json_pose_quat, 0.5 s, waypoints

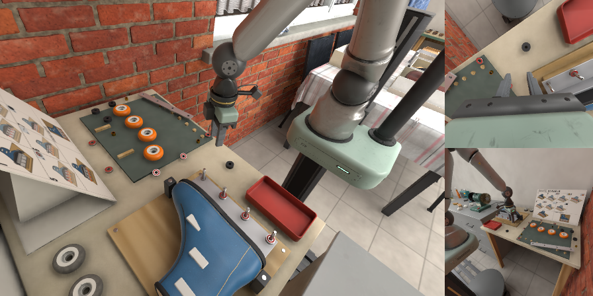R 390 -198 113, 0 1 -100, 44 90 1, 34. Base. Camera 761 102 526, -59 -43 -69, -69 71 14
{"arm": {"position": [0.390, -0.198, 0.113], "rotation": [0.002, 0.224, 0.975, 0.003], "gripper": 0.034}, "base": [0.000, 0.000, 0.000]}

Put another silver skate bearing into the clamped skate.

{"arm": {"position": [0.321, -0.293, 0.060], "rotation": [0.000, 0.186, 0.983, 0.001]}}
